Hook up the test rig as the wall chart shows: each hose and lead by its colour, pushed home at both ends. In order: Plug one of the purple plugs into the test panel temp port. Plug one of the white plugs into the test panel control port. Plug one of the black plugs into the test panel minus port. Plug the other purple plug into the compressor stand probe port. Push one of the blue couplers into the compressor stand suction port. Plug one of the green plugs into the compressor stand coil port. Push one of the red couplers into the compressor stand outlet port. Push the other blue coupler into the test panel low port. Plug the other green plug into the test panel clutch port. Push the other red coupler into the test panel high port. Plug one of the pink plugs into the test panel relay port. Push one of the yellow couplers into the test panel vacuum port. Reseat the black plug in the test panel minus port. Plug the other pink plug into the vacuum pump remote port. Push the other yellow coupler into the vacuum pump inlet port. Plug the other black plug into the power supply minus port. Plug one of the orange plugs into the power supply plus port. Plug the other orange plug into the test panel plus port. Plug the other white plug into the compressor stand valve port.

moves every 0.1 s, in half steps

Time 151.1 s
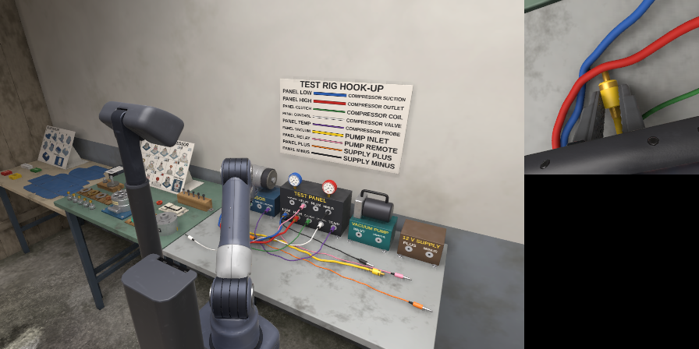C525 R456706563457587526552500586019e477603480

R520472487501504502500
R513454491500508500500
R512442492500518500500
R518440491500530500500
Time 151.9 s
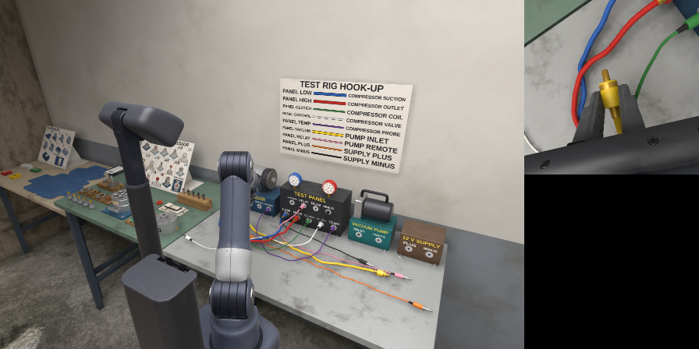C525 R467686559468586539577500563019e478591463

R550462482500536500500
R553468483497536499500
R559472484499536498500
R560478483499536498500
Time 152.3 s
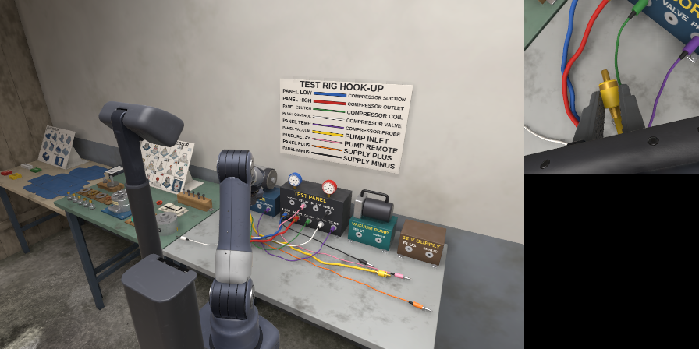C525 R479679555480587546592500540019e479587454

R560482483500536500500
R561484484500536500500
R562488486500536500500
R565490489499536498500
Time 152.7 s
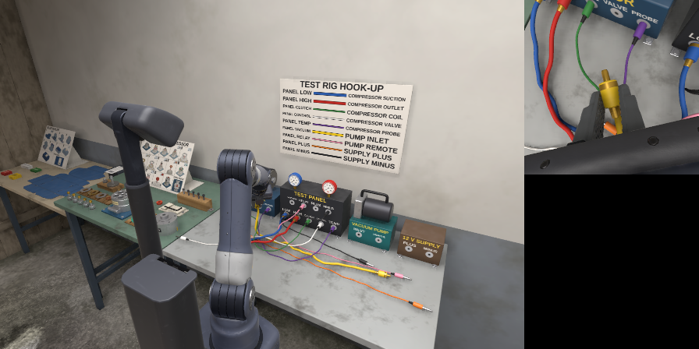C525 R490676553491587549599501517019e480585449

R563496490499536498500
R564498492500536500500
R563502495500536500500
R564504499499536498500
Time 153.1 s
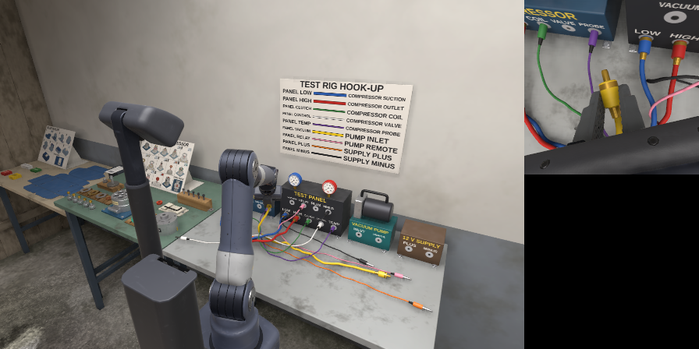C525 R505676551506587549599501486019e481585449

R563508505499536498500
R561512510500536500500
R559516517500536500500
R553518523500536500500
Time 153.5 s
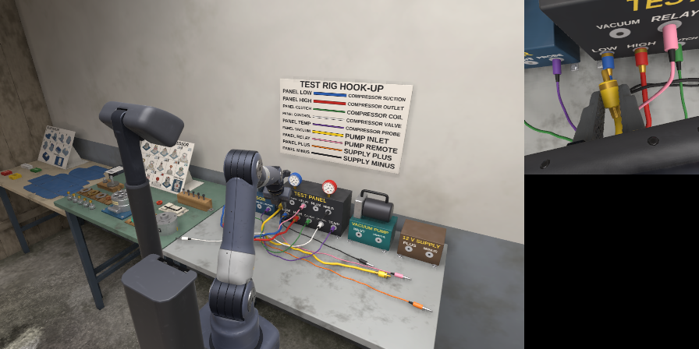C525 R519678553519587545592500460019e484588455

R541518526502528499500
R527514523502516499500
R512508511500508500500
R504502502
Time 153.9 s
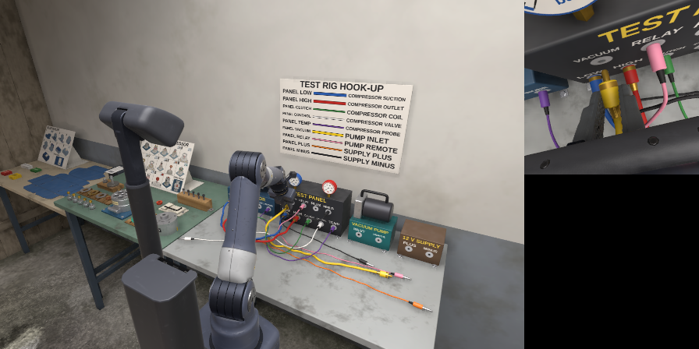C525 R525682558526587542585500447019e487591461

hold
hold
R501498497
hold
R502498499
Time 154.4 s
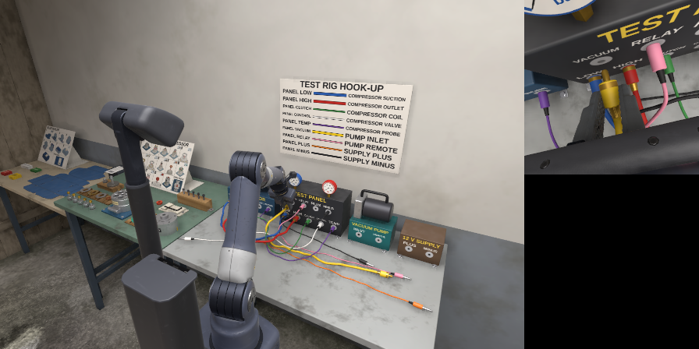C525 R525682558526587542584500446019e487591462

R504498502502500499500
R504498507
R504496507502500499500
R504496507
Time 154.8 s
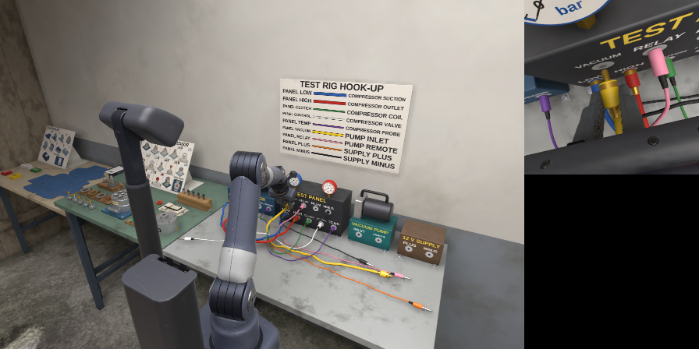C525 R526682560527586542584500446019e487592462

R506498506
R507498507
R507498507
R507498507
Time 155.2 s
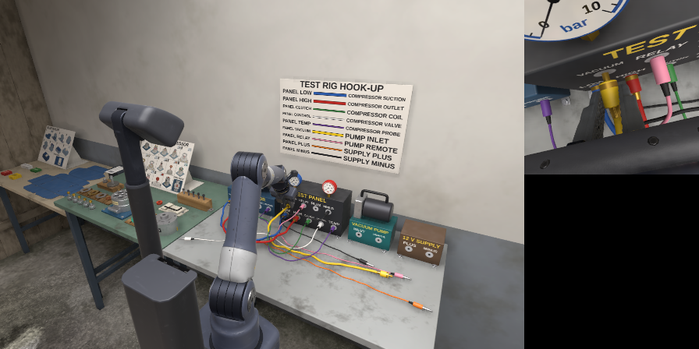C525 R527682561527587542584500446019e488593464

R507498507
R508498512
R508498512502500499500
R509498513
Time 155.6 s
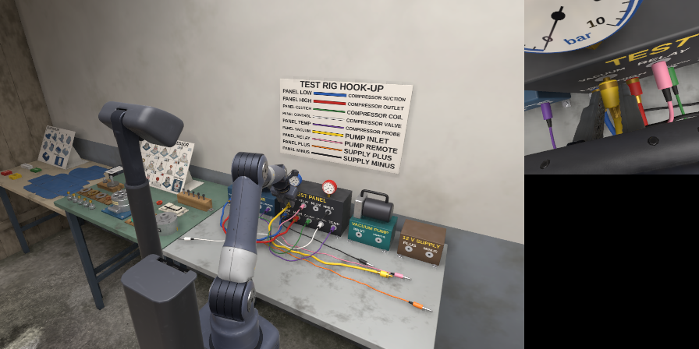C525 R528682562527587542584500446019e488594465

R511498514
R513498516
R510498512
R508498509
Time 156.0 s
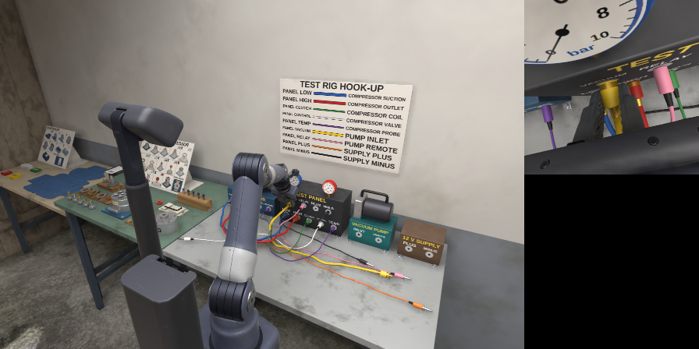C525 R528682563526587542584500446019e489594466

R506498506
R503498501
R501498497
hold
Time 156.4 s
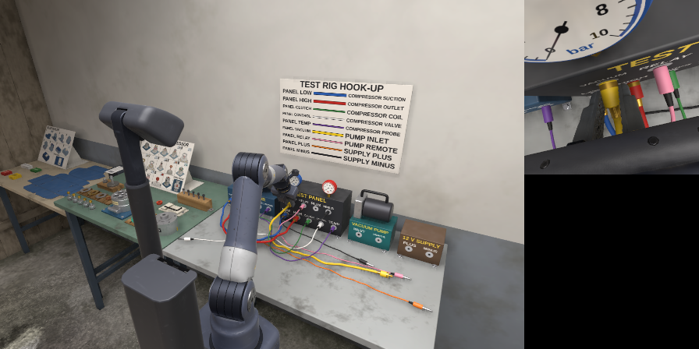C525 R528682563527587542584500446019e488594466

hold
R501498497502500499516
hold
hold
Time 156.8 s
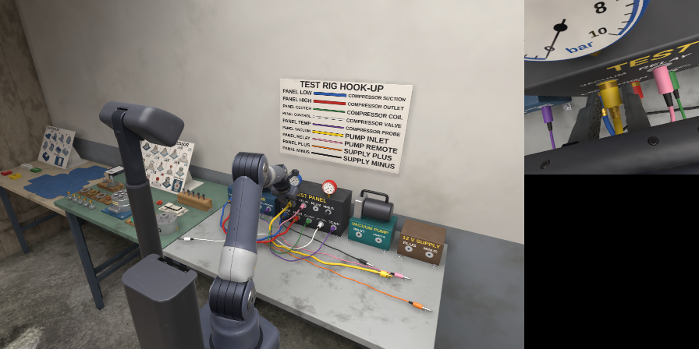C525 R528682563527586543584500446031e488594465

R499498498500500500500
R498494497
R491476487
R484458475500496500500
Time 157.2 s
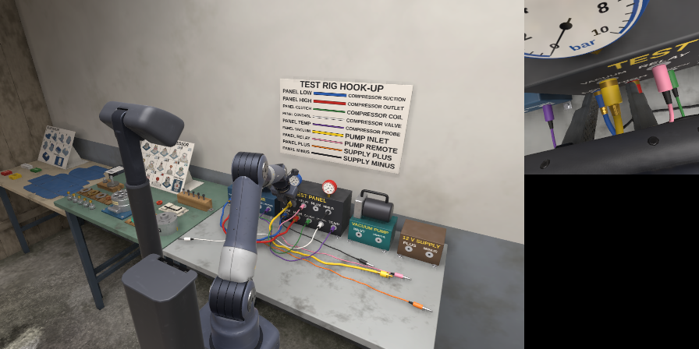C525 R528680562527586543584500446035e488593464

R475452469497482502500
R469460467493470504500
R466466465492464503500
R463474462492462503500
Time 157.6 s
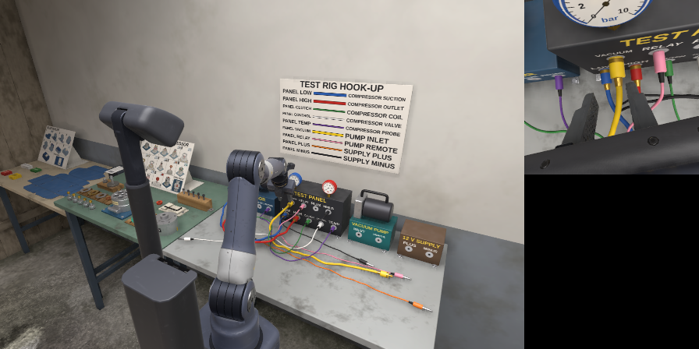C525 R522672557519588544592500460035e485588455

R461480461492462503500
R458488460492464503500
R456492462491464501500
R455498463491462501500
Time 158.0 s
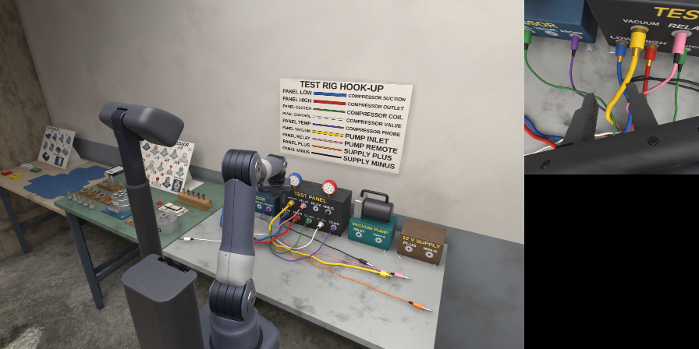C525 R512668548505591541600500490035e483585448

R455502463491462501500
R455506463491464501500
R456512464490464499500
R457514466492464498500
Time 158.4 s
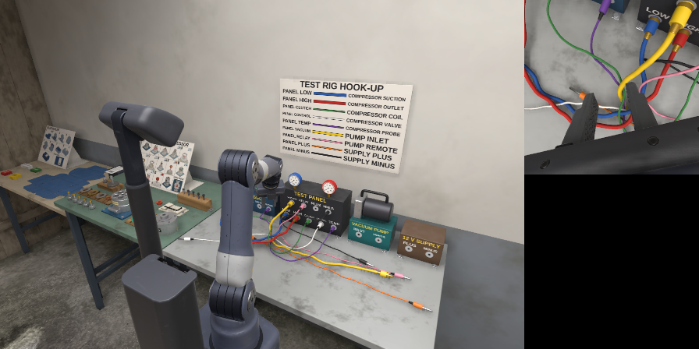C525 R502669540494593535598500518035e481584444

R457518466492462498500
R458522468492464498500
R459526469492464498500
R460528471492464495500
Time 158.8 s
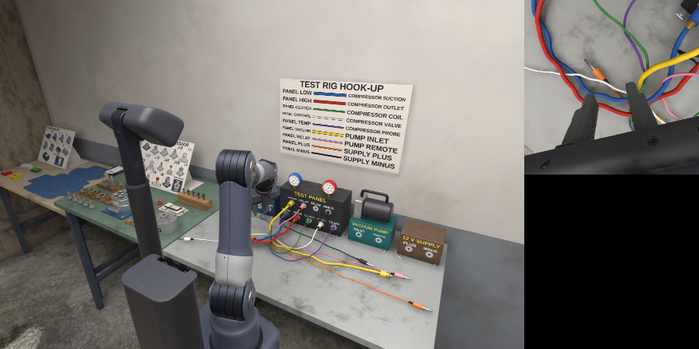C525 R492674534487596526589500545035e480583443

R461532473492464495500
R462536474492462495500
R466540477494464494500
R468544480494464494500
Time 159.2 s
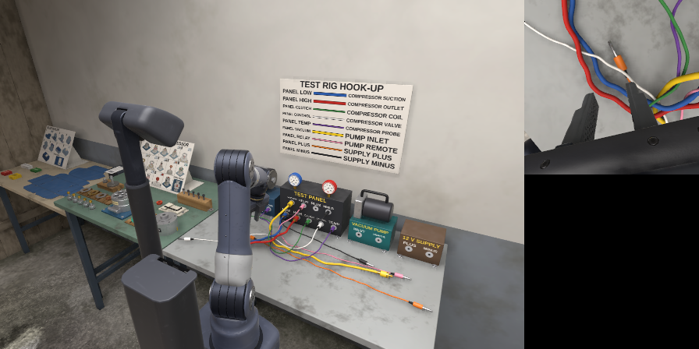C525 R484682528485597517574500568035e478584445

R474548486494464494500
R479550490495466496500
R486544493498474497500
R491536497498484497500
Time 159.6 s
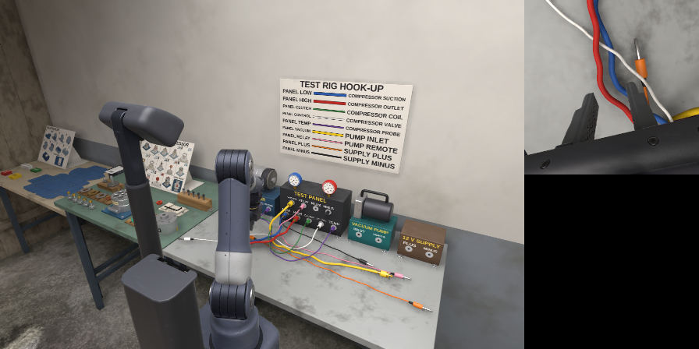C525 R479693526485598510555500583035e478586451

R497518499
R502504499500498500500
R502498499
hold
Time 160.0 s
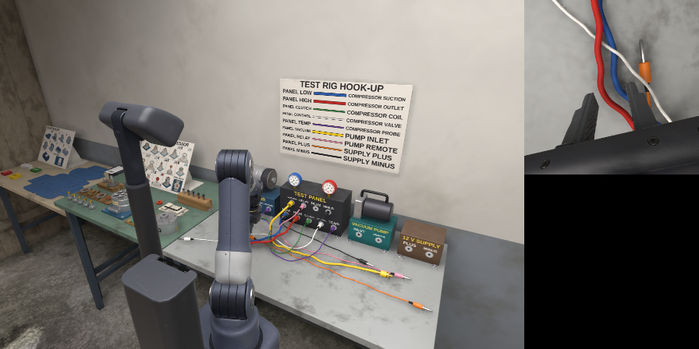C525 R479695526485598509552500585035e478587453

hold
R502496496500500500489
R507480488
R514462477499500498500
